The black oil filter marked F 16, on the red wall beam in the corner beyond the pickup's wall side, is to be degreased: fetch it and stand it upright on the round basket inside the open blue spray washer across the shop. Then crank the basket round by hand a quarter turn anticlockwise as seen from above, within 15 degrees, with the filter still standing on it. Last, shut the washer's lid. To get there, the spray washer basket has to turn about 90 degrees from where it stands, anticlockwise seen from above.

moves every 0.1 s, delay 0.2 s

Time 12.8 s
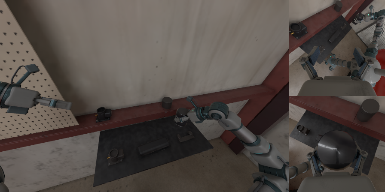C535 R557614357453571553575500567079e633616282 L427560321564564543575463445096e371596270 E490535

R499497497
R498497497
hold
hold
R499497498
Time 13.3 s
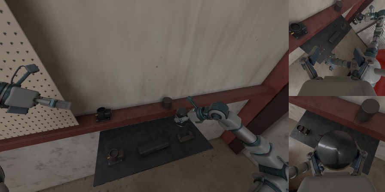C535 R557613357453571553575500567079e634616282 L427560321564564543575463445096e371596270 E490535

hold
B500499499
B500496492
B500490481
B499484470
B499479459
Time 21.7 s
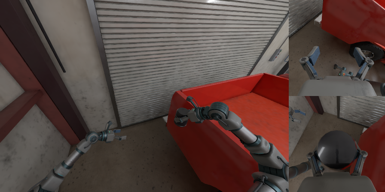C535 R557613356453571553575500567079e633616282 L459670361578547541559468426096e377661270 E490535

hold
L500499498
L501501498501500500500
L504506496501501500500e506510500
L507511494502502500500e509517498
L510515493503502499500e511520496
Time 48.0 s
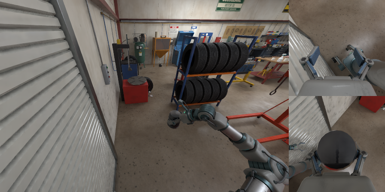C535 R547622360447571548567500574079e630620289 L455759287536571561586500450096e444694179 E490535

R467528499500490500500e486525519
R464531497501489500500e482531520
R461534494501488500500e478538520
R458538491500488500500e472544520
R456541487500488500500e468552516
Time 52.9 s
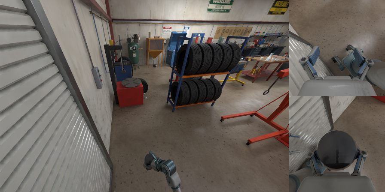C535 R508710332446571545564500577079e565708240 L456759288536570561587500450096e446694177 E490535

B556487481
B559487479
B561486478
B564486478
B567485477
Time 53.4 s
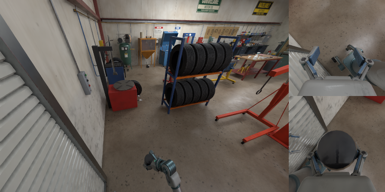C535 R508710332446571545564500577079e565708239 L456759288536570561586500450096e446694176 E490535

B568484476
B569484475
B570484475
B571484475
B571484476
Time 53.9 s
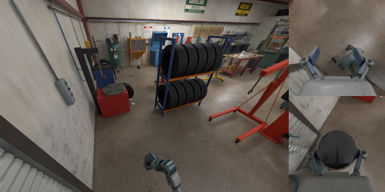C535 R508710332446571545564500577079e565708238 L456759288536570561586500450096e447694175 E490535

B571484476
B571484475
B570484475
B569484476
B567484477
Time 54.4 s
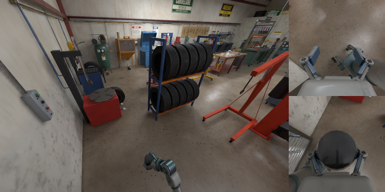C535 R508710332446571545564500577079e565708238 L456759288536570561586500450096e446694175 E490535

B565485477
B562486478
B560487479
B557487480
B555488481
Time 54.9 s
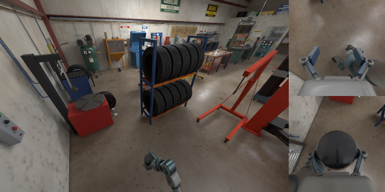C535 R508710332446571545564501577079e565708238 L456759287536571561586500450096e446694175 E490535

B551489482
B547489483
B542490485
B538492487
B534493488
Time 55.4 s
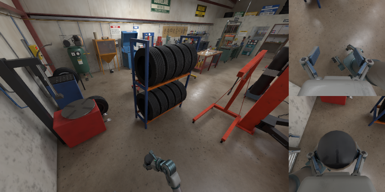C535 R508710332446571545564501577079e565708239 L456759287536571561586500450096e446694176 E490535

B530494490
B525495492
B520496493
B515496494
B509497496
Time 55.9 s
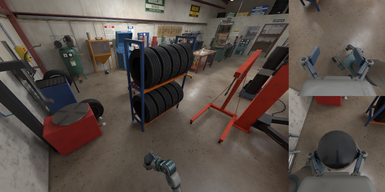C535 R508710331446571545564501577079e564708240 L456759287536571561586500450096e445694177 E490535

B504499499
B503500500
B505500501
B510500502
B515500504
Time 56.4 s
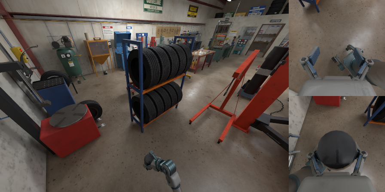C535 R508710332445571545564501577079e564708242 L455759287536571561586500450096e445694179 E490535

B521500505
B526499505
B530499506
B534499507
B539499508
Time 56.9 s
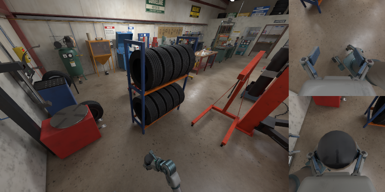C535 R508710332446571545564500577079e565708241 L456759288536570561587500450096e446694179 E490535

B544499509
B547500510
B551500510
B554499511
B558499512
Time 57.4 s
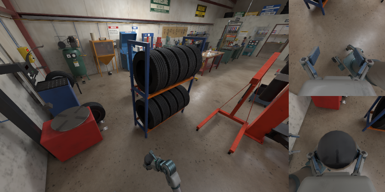C535 R508710332446571545564501577079e565708239 L455759288536570561587500450096e445694177 E490535

B561499513
B563499513
B565499513
B567500514
B570500515
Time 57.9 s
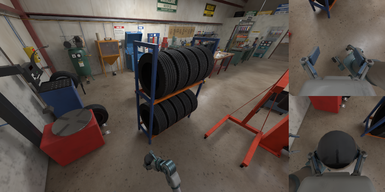C535 R508710332446571545564501577079e565708238 L456759287536570561587500450096e445694176 E490535

B571499515
B572499515
B573499515
B573499515
B573499515
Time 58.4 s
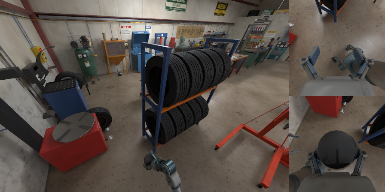C535 R508710332446571545564501577079e565708237 L456759287536570561586500450096e445694176 E490535

B573499515
B573499515
B572500515
B570500515
B568499514
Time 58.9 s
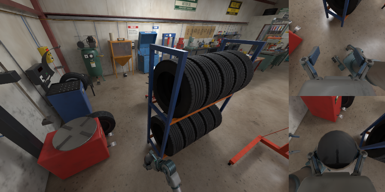C535 R508710332446571545564501577079e565708237 L455759287536571561586500450096e445694176 E490535

B567499514
B565499513
B562499513
B559499512
B556499511
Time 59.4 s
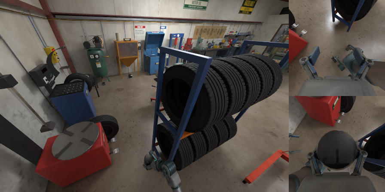C535 R508710332446571545564501577079e565708238 L456759287536571561586500450096e445694176 E490535

B553499511
B550500511
B545500509
B541499508
B537499508
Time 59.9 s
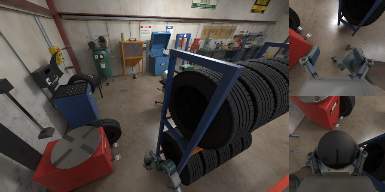C535 R508710332446571545564501577079e565708238 L455759287536571561586500450096e445694176 E490535

B532499507
B527499506
B523500505
B519500504
B514500502
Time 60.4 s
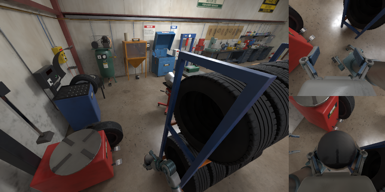C535 R508710332446571545564501577079e565708240 L456759287536571561586500450096e445694178 E490535

B508500501
hold
hold
hold
hold
